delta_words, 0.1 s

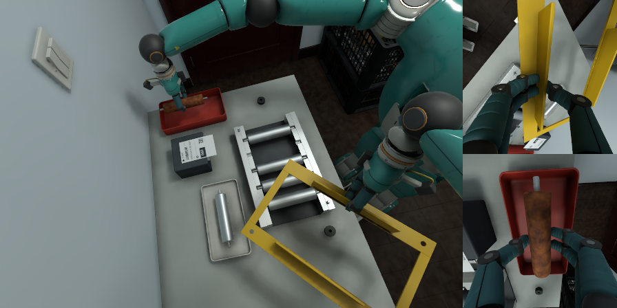R -257 657 504, 1 100 0, -21 0 98, 29, tips 0 -23 145, 12 23 146, -12 23 147. L 196 543 115, -24 91 -33, -54 -40 -74, 1, tips 0 11 145, 12 -7 146, -12 -7 146. Base. Camera 1547, -12 90 41, 99 13 0

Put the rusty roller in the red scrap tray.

R left 1 down 3 tipaway 0 close 15t500524490i500480493m500479493 L up 1 tipaway 0 close 1t500470480i500522488m500520490 B500500500
